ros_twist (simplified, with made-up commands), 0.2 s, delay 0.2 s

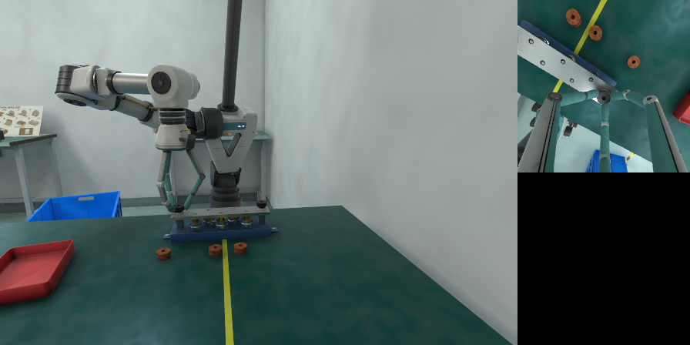R 609 -285 83, -1 0 -100, -18 -98 0, 20, tips 0 -17 199, 11 13 198, -12 10 199. Base. Camera 1295 -349 329, -90 37 -24, 38 93 0

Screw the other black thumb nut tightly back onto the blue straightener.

twist: {linear: {x: 0.000, y: 0.003, z: 0.001}, angular: {x: 0.00, y: 0.00, z: 0.00}}
gripper: {position: 0.002}
thumb: {thumb_x: 0.000, thumb_y: 0.000, thumb_z: 0.000}
index: {index_x: 0.043, index_y: -0.033, index_z: 0.013}
middle: {middle_x: -0.004, middle_y: 0.011, middle_z: 0.005}
cmd_vel: {linear: {x: 0.000, y: 0.000}, angular: {z: 0.00}}
